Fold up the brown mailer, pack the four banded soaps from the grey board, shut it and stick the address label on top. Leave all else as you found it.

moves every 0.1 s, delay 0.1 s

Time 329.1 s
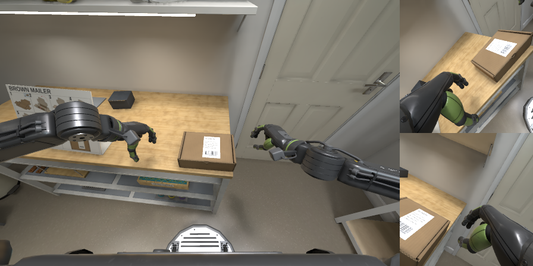C548 R554601331470588538501461592026t515526625i523567625m507567625r490540566l479539560e633557250 L451596317497600492467491406074t515497624i523409625m506409625r490460566l479461560e374551267 E500548

R501498499t500493500i500508500m500508500
R507495503498500499500t500481500i500520500m500519500
R513491506497500498500t500478500i500522500m500522500
R515490503497501497500
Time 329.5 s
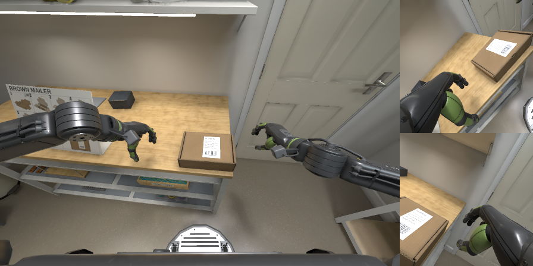C548 R557600333471589536500462593051t515514625i523581625m507580625r490540566l479539560e634556249 L451596317497600492467492406074t515497624i523409625m506409625r490460566l479461560e374551268 E500548

R515490497497501497500
R515490494497501497500
R514490493497500498500
R515490493497500498500
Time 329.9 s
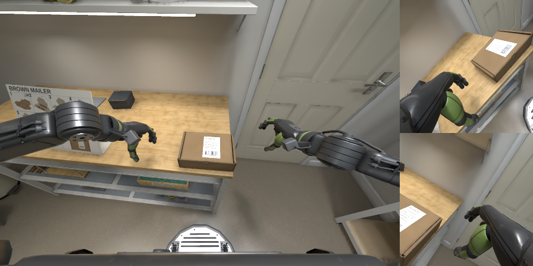C548 R563596332476591533500466594073t515502625i523591625m507591625r490540566l479539560e634553244 L451596317497600492467491406074t515497624i523409625m506409625r490460566l479461560e374551268 E500548

R514491493497501497500
R508494495
hold
hold
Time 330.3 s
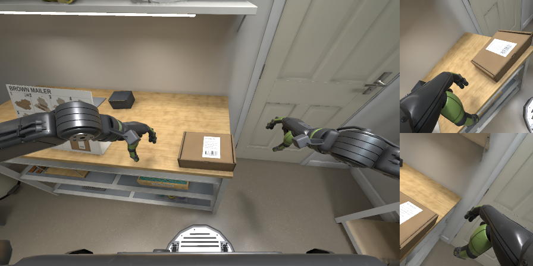C548 R568593330479593530500470595073t515502625i523591625m507591625r490540566l479539560e635552239 L451596317497600492467491406074t515497624i523409625m506409625r490460566l479461560e374551268 E500548

hold
hold
hold
hold
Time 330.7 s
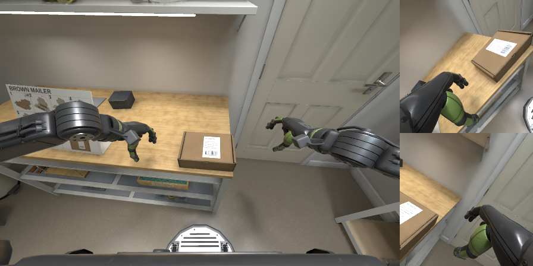C548 R568593330479593530500470595073t515502625i523591625m507591625r490540566l479539560e635551239 L451596317497600492467491406074t515497624i523409625m506409625r490460566l479461560e374551268 E500548

hold
hold
hold
hold
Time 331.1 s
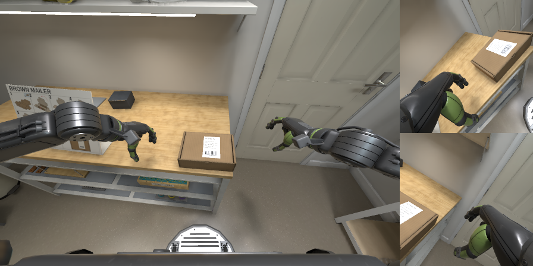C548 R568593330478593530500470595073t515502625i523591625m507591625r490540566l479539560e635551239 L451596317497600492467491406074t515497624i523409625m506409625r490460566l479461560e374551268 E500548

done
